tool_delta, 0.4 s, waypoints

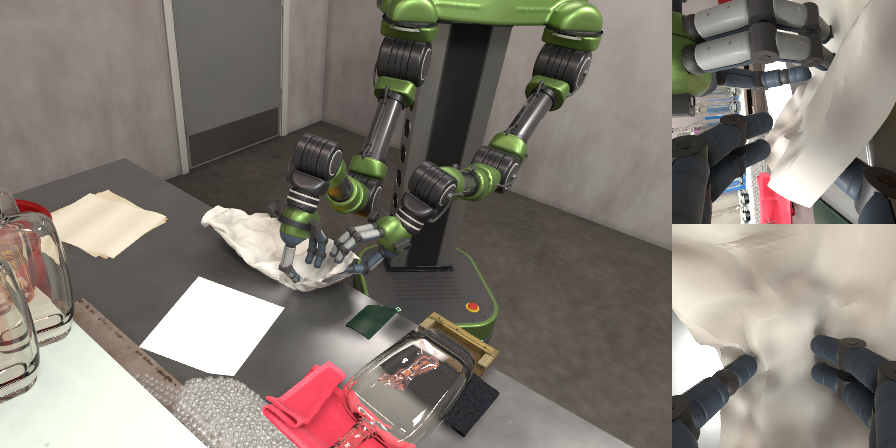R -19 622 781, 12 99 8, 56 -13 82, 40, tips 0 -29 146, 12 28 146, -12 28 147. L 54 584 760, -86 30 -42, 30 95 7, 18, tips 0 18 145, 12 -17 147, -12 -17 147. Camera 1403, 4 55 84, 100 -7 0

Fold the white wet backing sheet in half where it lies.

R500500501500500500501t500499500i500500501m500500500 L495507515475504505500t500500500i500500500m500500500
